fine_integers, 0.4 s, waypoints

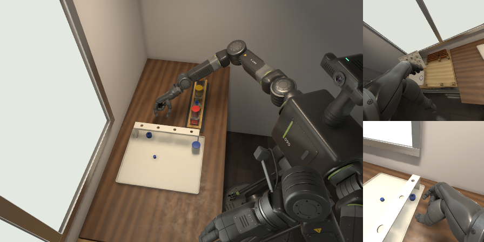R 482 -501 122, 21 47 -86, 91 -41 0, 28, tips 15 17 125, 15 76 125, 6 43 74, -10 40 65, -21 39 60. L 479 234 560, 0 0 -100, -100 0 0, 96, tips 15 12 123, 21 -106 124, 4 -106 125, -13 -107 122, -28 -104 102. Base. Camera 618 339 1154, -17 -59 -79, -96 28 0
48223,-50070,12219,-23321,-15119,-6469,2756,1534,1721,12455,1495,7626,12523,587,4327,7414,-993,3976,6538,-2149,3913,5967,47905,23419,56010,-22206,22207,87,9600,1504,1202,12308,2109,-10566,12424,398,-10619,12530,-1254,-10691,12154,-2814,-10437,10222,0,0,0

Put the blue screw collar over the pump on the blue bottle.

54553,-50151,6185,-24414,-13922,-6485,2745,1540,1726,12456,1538,7608,12511,582,4338,7437,-993,3969,6481,-2070,3929,5920,47950,23404,55994,-22205,22206,78,9600,1504,1202,12308,2109,-10566,12423,398,-10619,12530,-1254,-10691,12154,-2814,-10437,10222,-14,4,1
